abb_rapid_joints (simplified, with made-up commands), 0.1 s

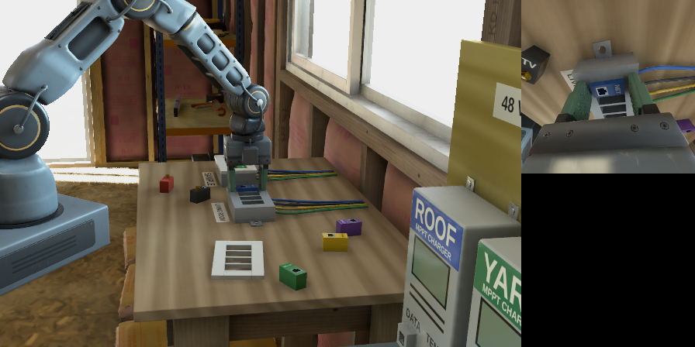R joints 26 40 96 0 43 114, 498 -211 47, 0 0 -100, 65 -76 0, 56. Torso joints 525. Base. Camera -656 -914 480, 83 48 -29, 50 -86 1
MoveAbsJ [25.7,40.2,96.4,-0.2,43.5,114.2], v10, fine, tool0;
g_MoveTo 56.4;
Set_torso [525.5];
Set_base [0.0,0.0,0.0];

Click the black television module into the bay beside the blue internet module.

MoveAbsJ [25.1,37.5,97.8,-0.3,44.8,111.8], v150, fine, tool0;
